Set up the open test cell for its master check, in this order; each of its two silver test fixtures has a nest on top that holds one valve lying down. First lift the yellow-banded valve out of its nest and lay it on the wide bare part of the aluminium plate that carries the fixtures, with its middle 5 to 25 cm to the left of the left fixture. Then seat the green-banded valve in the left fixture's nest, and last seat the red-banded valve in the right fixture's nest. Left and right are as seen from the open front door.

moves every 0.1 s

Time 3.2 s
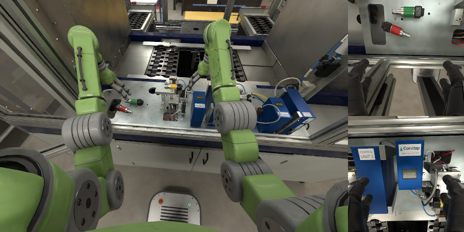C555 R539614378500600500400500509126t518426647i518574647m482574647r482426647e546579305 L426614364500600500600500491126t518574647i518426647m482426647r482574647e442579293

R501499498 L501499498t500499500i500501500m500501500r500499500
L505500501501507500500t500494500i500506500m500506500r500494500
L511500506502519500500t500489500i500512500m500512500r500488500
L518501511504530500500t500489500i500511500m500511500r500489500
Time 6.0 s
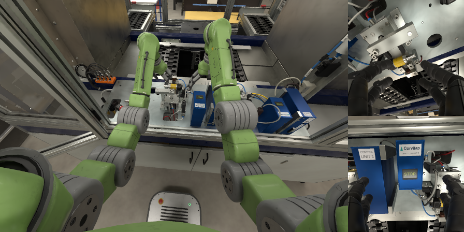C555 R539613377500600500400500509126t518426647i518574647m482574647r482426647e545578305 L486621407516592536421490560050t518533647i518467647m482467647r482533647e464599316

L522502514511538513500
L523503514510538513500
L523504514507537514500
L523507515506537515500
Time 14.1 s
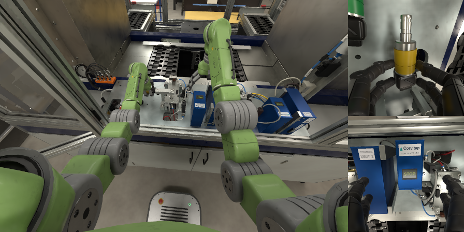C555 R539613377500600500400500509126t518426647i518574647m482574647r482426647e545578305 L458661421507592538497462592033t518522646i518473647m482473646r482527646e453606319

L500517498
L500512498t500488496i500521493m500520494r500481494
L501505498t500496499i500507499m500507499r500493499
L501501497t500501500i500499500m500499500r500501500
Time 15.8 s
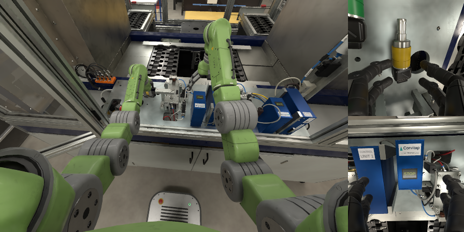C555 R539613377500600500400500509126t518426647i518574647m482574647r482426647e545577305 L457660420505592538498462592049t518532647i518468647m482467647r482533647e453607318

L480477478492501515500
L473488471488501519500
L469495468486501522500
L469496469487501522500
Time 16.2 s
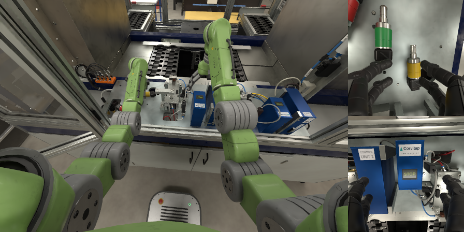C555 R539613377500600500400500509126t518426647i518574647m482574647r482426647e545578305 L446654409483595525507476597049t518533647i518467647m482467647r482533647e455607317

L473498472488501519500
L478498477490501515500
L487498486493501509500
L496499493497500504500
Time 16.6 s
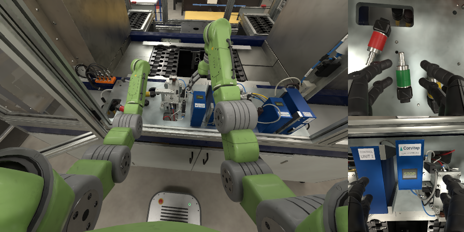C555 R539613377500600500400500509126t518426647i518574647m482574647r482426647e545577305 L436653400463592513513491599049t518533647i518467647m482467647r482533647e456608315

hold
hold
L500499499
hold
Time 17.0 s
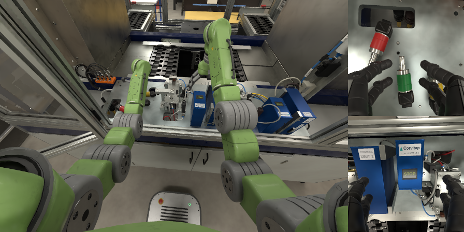C555 R539613377500600500400500509126t518426647i518574647m482574647r482426647e545578305 L436653400462592513512491599049t518533647i518467647m482467647r482533647e456608315

L503504498500498500500
L508512498499495500500
L511518498499493501500
L511521498499492501500
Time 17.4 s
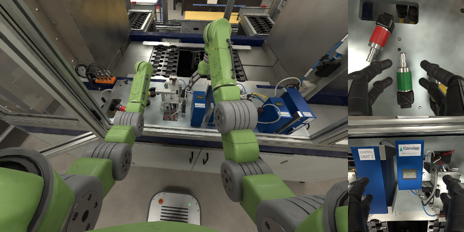C555 R539613378500600500400500509126t518426647i518574647m482574647r482426647e546578305 L439658400461592509506493600049t518533647i518467647m482467647r482533647e458607317

L509520498499494500500
L507517498
L503511497
L501504497
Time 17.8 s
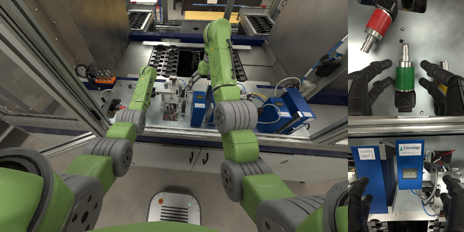C555 R539613377500600500400500509126t518426647i518574647m482574647r482426647e545578305 L442665400461592506501494600049t518533647i518467647m482467647r482533647e459605318

hold
hold
hold
L501504499t500499500i500501500m500501500r500499500
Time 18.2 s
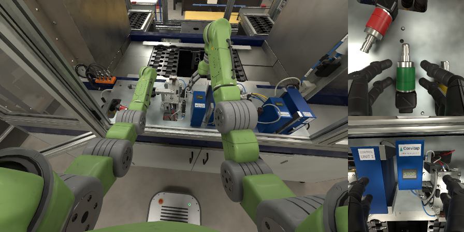C555 R539613377500600500400500509126t518426647i518574647m482574647r482426647e545578305 L442666400461592506501494600049t518533647i518467647m482467647r482533647e459606318

L502509498t500497500i500504500m500503500r500497500
L502507498t500495500i500506500m500505500r500495500
Lt500495500i500506500m500505500r500494500
Lt500495500i500506500m500505500r500494500
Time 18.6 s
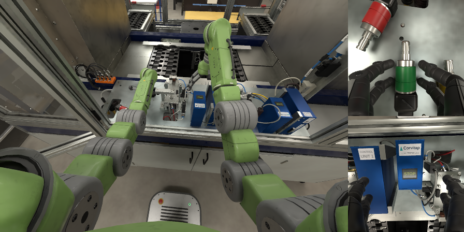C555 R539613377500600500400500509126t518426647i518574647m482574647r482426647e545577305 L442668400461592506501494600040t518528647i518472647m482471647r482529647e459605318

Lt500495500i500506500m500505500r500494500
Lt500495500i500506500m500505500r500494500
Lt500495500i500506500m500505500r500499500
Lt500496499i500507498m500506498r500493498
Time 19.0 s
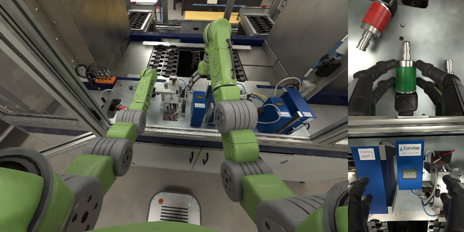C555 R539613377500600500400500509126t518426647i518574647m482574647r482426647e545578305 L442668400461592506501494600030t518523647i518477648m482475647r482526647e459605318

Lt500488496i500519493m500519494r500480493
Lt500480491i500530486m500530487r500468486
Lt500478490i500532484m500533485r500465484
Li500531485
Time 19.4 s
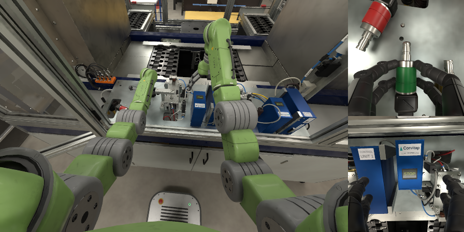C555 R539613377500600500400500509126t518426647i518574647m482574647r482426647e545578305 L442668400461592506501494600024t519520646i518480646m482477646r482524646e460606318

hold
hold
L501486498
L501473499502498500500
L502459505507486497500
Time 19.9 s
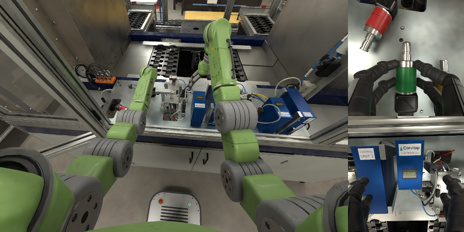C555 R539613377500600500400500509126t518426647i518574647m482574647r482426647e545577305 L442664400461592507500493600024t519520646i518480646m482477646r482524646e460606318

L505454510513472494500
L507456516518462492500
L508465518519457491500
L509471518519454489500
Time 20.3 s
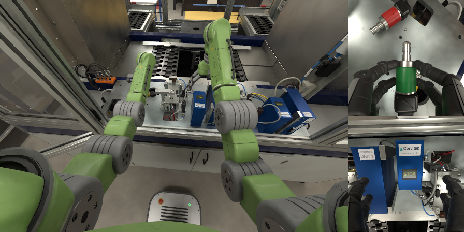C555 R539613377500600500400500509126t518426647i518574647m482574647r482426647e545578305 L445648407466594510452474584024t519520646i518480646m482477646r482524646e459595323

L510474517519453488500
L512478515518453488500
L514480514518453488500
L517482513517454487500
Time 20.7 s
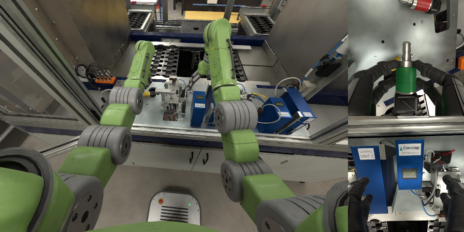C555 R539613377500600500400500509126t518426647i518574647m482574647r482426647e545578304 L450639414474595515408471527024t519520646i518480646m482477646r482524646e460583327

L518484512516453486500e503476507
L519486510515453485500e504476507
L520488509514453485500e505476505
L521489509513453484500e505474506
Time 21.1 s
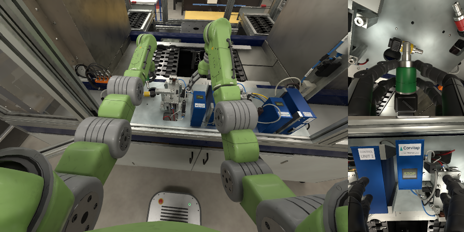C555 R539613377500600500400500509126t518426647i518574647m482574647r482426647e545577304 L458634420481596520410491458024t519520646i518480646m482477646r482524646e461574330

L522492507511453484500
L522492505510456484500
L521493503509459484500
L521496501508459484500
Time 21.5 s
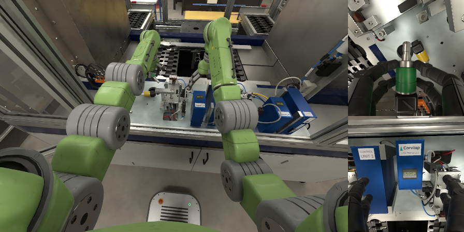C555 R539613377500600500400500509126t518426647i518574647m482574647r482426647e545577304 L467631424489596525454517413024t519520646i518480646m482477646r482524646e464565331

L523495501508456483500
L525496500508453481500e509505500
L527499499506453480500e508511497
L528500498505453479500e508521496
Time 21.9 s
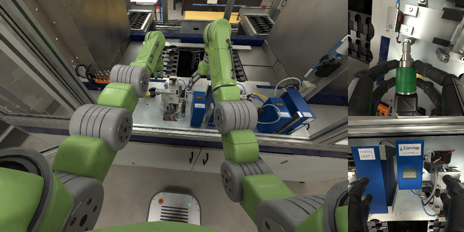C555 R539613377500600500400500509126t518426647i518574647m482574647r482426647e545578304 L478631426496595530522530407024t519520646i518480646m482477646r482524646e467567331

L529502495504453479500e509531494
L529502493504453479500
L529505492503454478500
L529510493502455477500
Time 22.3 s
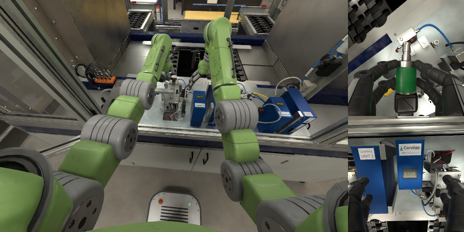C555 R539613377500600500400500509126t518426647i518574647m482574647r482426647e545577304 L490632426504594535581517444024t519520646i518480646m482477646r482524646e471579328

L528517494500456477500
L521522495500466482500
L512525495500480490500
L504520496500492496500t499480492i501530487m501532485
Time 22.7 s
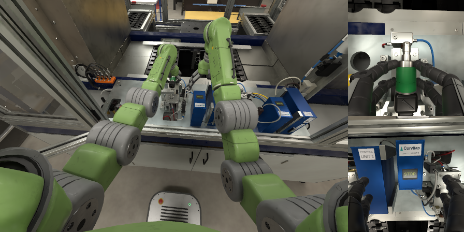C555 R539613377500600500400500509126t518426647i518574647m482574647r482426647e545577305 L499641425509592538599494489024t519520646i518480646m482477646r482524646e473585325

hold
L499500497
hold
hold
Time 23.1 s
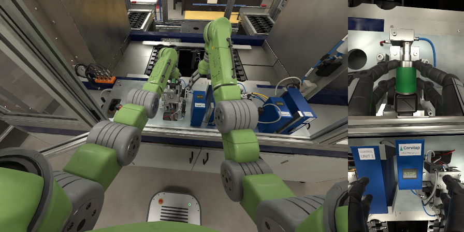C555 R539613377500600500400500509126t518426647i518574647m482574647r482426647e545577304 L499644425510592538599493491024t518520646i518480646m482477646r482524646e473586325

hold
hold
L499498496
hold
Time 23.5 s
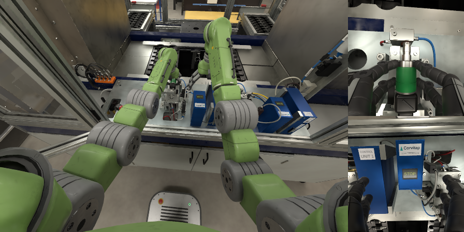C555 R539613377500600500400500509126t518426647i518574647m482574647r482426647e545577305 L499644425510592538599493491024t518520646i518480646m482477646r482524646e473586325

hold
L499498496
L499502495501500500500
L499506495
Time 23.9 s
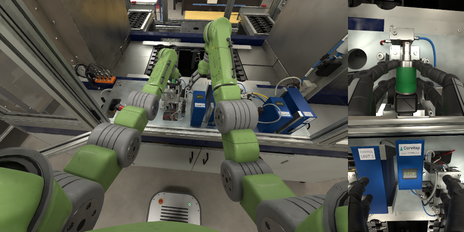C555 R539613377500600500400500509126t518426647i518574647m482574647r482426647e545577305 L499645424510592539599493491024t518520646i518480646m482477646r482524646e473588324

L499509495
L499508497
L499511497
L499510498
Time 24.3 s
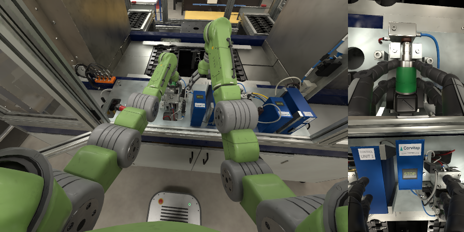C555 R539613377500600500400500509126t518426647i518574647m482574647r482426647e545577305 L499649424510592539599493491024t518520646i518480646m482477646r482524646e473590324

L499509497
L500505497501500500500t500485494i500523491m500525490r500473490
Lt500495499i500508498m500509498r500490498
Lt500501500i500499500m500499500r500501500
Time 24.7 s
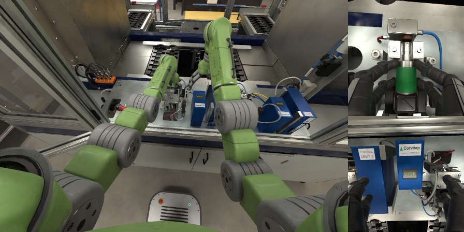C555 R539612377500600500400500509126t518426647i518574647m482574647r482426647e545577305 L499651424510591540599494491026t519521646i518479646m482476647r482525647e473591324

Lt500501500m500499500r500501500
L499499497t500502500i500499500m500499500r500501500
Lt500502500i500499500m500499500r500502500
Lt500506500i500493500m500495500r500505500
Lt500509500i500490500m500493500r500507500
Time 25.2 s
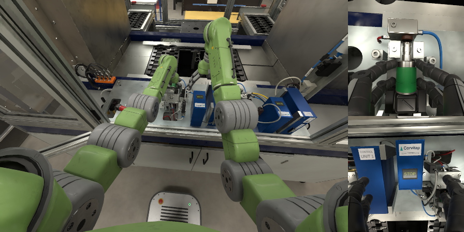C555 R539613377500600500400500509126t518426647i518574647m482574647r482426647e545577305 L499651424510591540599494491033t519525646i518476647m482473647r482528647e473590324

Lt500506500m500495500r500504500
Li500496500m500496500r500501500
L500497497m500497500
L500486497
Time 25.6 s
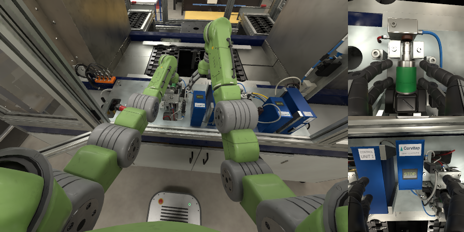C555 R539613377500600500400500509126t518426647i518574647m482574647r482426647e545577305 L499651424510591540599494491047t519531646i518468647m482468647r482532647e473590324

L498473497500501500500m500500499
L488462496499506503500m500501500
L476460494498513507500t500503500i500498500m500499500r500502500
L462469492496522511500
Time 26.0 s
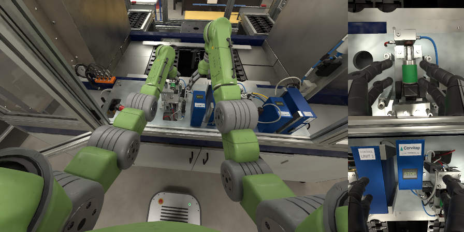C555 R539613377500600500400500509126t518426647i518574647m482574647r482426647e545577305 L495638423509592538598498482048t519532646i518468647m482467646r482532647e471589324

L452482490494529513500
L445492490492533514500
L444497490492534514500
L445501486492534512500
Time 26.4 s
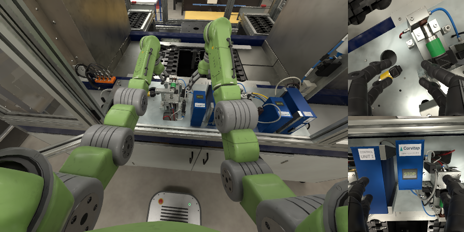C555 R539612377500600500400500509126t518426647i518574647m482574647r482426647e545577305 L474634420505596526580512441051t519534646i518467646m482466646r482533647e462585327

L447504481492534511500
L450507477492533510500
L453511473492532509500
L455515470492531507500
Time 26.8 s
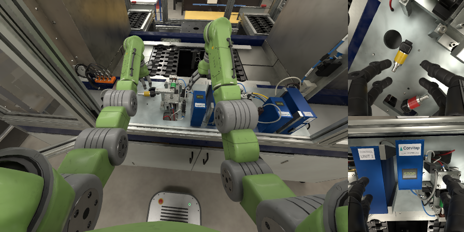C555 R539612377500600500400500509126t518426647i518574647m482574647r482426647e545577305 L453637412501599514542513410051t519534646i518467646m482466646r482533647e453588326

L456517468491530506500
L457517468491530506500
L458517468491530505500
L459518468490529504500
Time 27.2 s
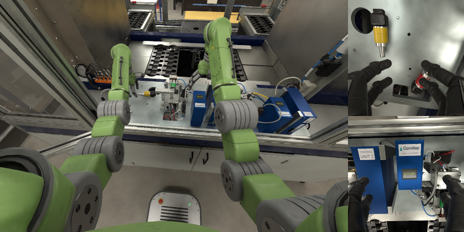C555 R539612377500600500400500509126t518426647i518574647m482574647r482426647e546577305 L435644399497600503499503400051t519534646i518467646m482466646r482533647e445596321

L459517468490529503500
L464514472492525502500
L471512477493521501500
L484507486495512501500
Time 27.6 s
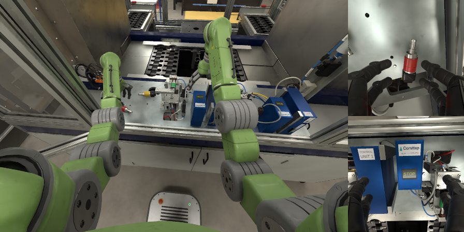C555 R539612377500600500400500509126t518426647i518574647m482574647r482426647e546577305 L419651388494600493463491408051t519534646i518467646m482466646r482533647e439602317

L495501494
L501498498
hold
Le501508502
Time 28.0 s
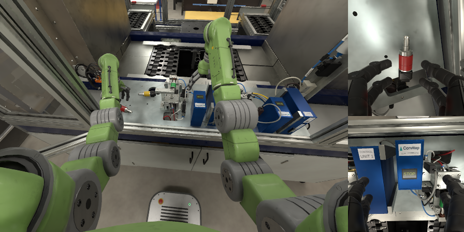C555 R539613377500600500400500509126t518426647i518574647m482574647r482426647e546577305 L418652387493599492459489409051t519534646i518467646m482466646r482533647e438602317

hold
L500506497
L500519496
L499528495
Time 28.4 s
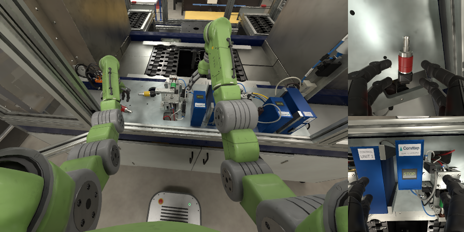C555 R539612377500600500400500509126t518426647i518574647m482574647r482426647e546577305 L418655387493599491460489409051t519534646i518467646m482466646r482533647e438605317

L499530495501501500500
L499525496t500499500i500503500m500502500r500497499
L500519496t500492499i500512498m500512498r500487497
L500511497t500498500i500503500m500503500r500497500
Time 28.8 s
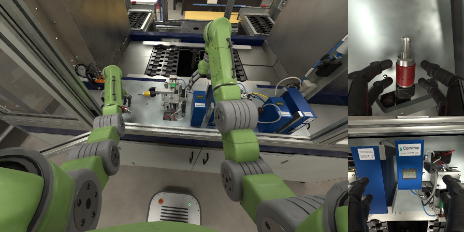C555 R539612377500600500400500509126t518426647i518574647m482574647r482426647e546577305 L417666386493599492459490409045t519531646i518470646m482470646r482529646e438609315

Lt500491499i500512498m500512498r500489498
Lt500502501i500495501m500496501r500506501
Li500494501m500495501r500506501
Lt500497500i500505500m500505500r500495500
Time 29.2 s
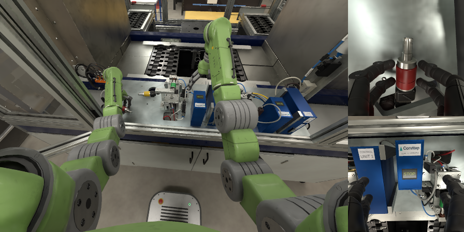C555 R539612377500600500400500509126t518426647i518574647m482574647r482426647e546577305 L417668385493599492459490409043t519530647i518471646m482471646r482529646e438610314

Lt500486496i500521494m500520494r500479494
Lt500478492i500533488m500532488r500468488
Lt500497499i500504499m500505499r500495499
Lt500489497i500516495m500517495r500484495
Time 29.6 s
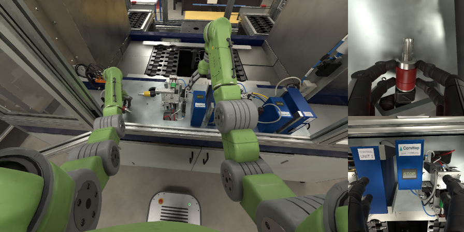C555 R539612377500600500400500509126t518426647i518574647m482574647r482426647e546577305 L417668385493599492459490409033t519526646i518476646m482475646r482525646e438610314

Lt500485496i500521493m500523493r500478493
Lm500523492
hold
Lr500478492
Li500521492
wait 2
L501499499
L502499500
hold
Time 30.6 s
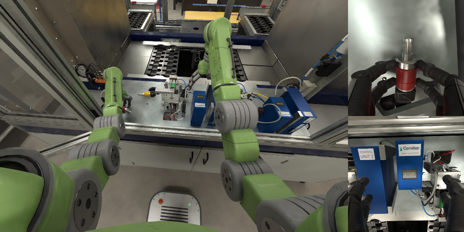C555 R539612378500600500400500509126t518426647i518574647m482574647r482426647e546577305 L417668386493599492459490409032t519525646i518477646m482476646r482524646e438609315

hold
hold
L502488498500498500500
L505479497500494500500
L515477495502480500500t499484495i500523492m500524491r500476492
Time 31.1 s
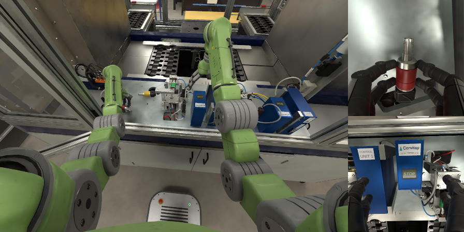C555 R539613377500600500400500509126t518426647i518574647m482574647r482426647e546577305 L418664385493599492462490408032t519525646i518477646m482476646r482524646e439609314

L526482492503465500500t499482494i500526490m500527489r500473490
L532489490504455500500t499480492i500529488m500530487r500470488
L534494489503452500500t500479492i500530487m500532486r500469487
L534498489502451499500
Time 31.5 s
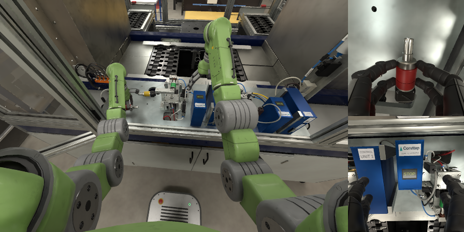C555 R539612377500600500400500509126t518426647i518574647m482574647r482426647e546577305 L429660382497600494518495402031t519524646i518477646m482476646r482524646e443611310

L534499490502450498500e512505491
L534499490501451498500e511507491
L534499490501451498500
L534498490500451497500
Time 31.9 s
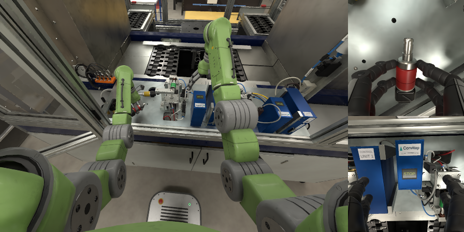C555 R539613378500600500400500509126t518426647i518574647m482574647r482426647e546577305 L443660379503600497578496437031t519524646i518477646m482476646r482524646e448614305

L533499489499451497500
L533499490499451497500
L532503490498453497500
L526509492498462496500
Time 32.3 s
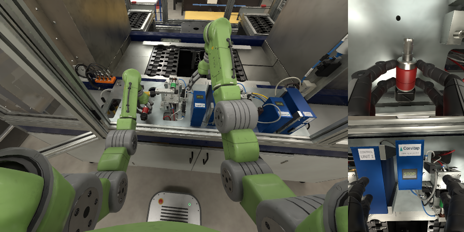C555 R539613378500600500400500509126t518426647i518574647m482574647r482426647e545577305 L457661376508600500600492501031t519524646i518477646m482476646r482524646e452614300

L519514494498472497500
L510516496499485499500
L504515498t499484494i500523491m500525490r500476491
L501509498500499499500t500495499i500508498m500509498r500491498
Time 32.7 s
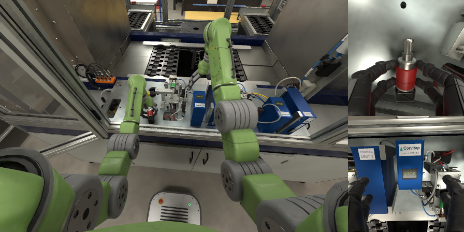C555 R539613378500600500400500509126t518426647i518574647m482574647r482426647e545577305 L462667374510599500596490528031t519524646i518477646m482476646r482524646e454616297

Lt500501500i500499500m500499500r500501500
L500500498t500501500i500499500m500499500r500501500
Lt500501500i500499500m500498500r500501500
Lt500501500i500498500m500498500r500501500
Lt500504500i500494500m500496500r500504500
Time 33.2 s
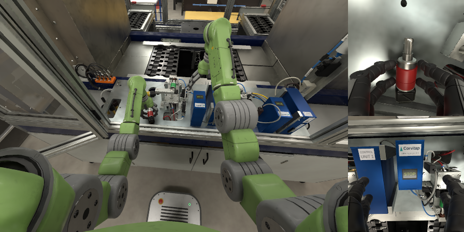C555 R539613378500600500400500509126t518426647i518574647m482574647r482426647e545577305 L462668374511599500595489528037t519527646i518474646m482473646r482527646e454616297

Lt499505500i500494500m500496500r500505500
Lt499503500
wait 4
L500499499
hold
L500500499
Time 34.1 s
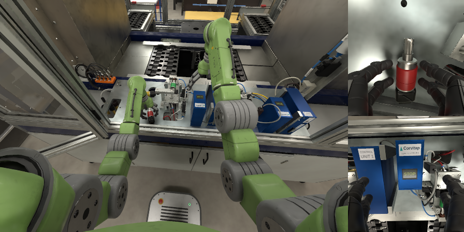C555 R539613378500600500400500509126t518426647i518574647m482574647r482426647e545577305 L462668374511599500595489528047t518531646i518469646m482469646r482531646e454616297

hold
L500499499
hold
R499500497500498500500t500503500i500498500m500498500r500502500 L500496499t500503500i500497500m500496500r500503500
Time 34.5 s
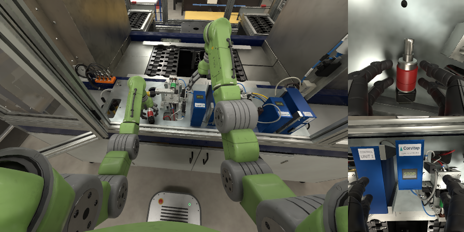C555 R539613378500600500400500509126t518426647i518574647m482574647r482426647e545577305 L462668374511599500595489528047t518531646i518468646m482469646r482532646e454616297

R488502495502485500500t500508500i500492500m500492500r500508500 L500483499500502501500t500507500i500493500m500493500r500507500
R475504492504471500500t500512500i500488500m500488500r500512500e489505490 L498468500501504501500r500506500e501492503
R465506489505461500500t500510500i500489500m500489500r500511500 L492456506502506501500
R461508488505456499500t500507500i500490500m500490500r500511500 L484453512502508501500
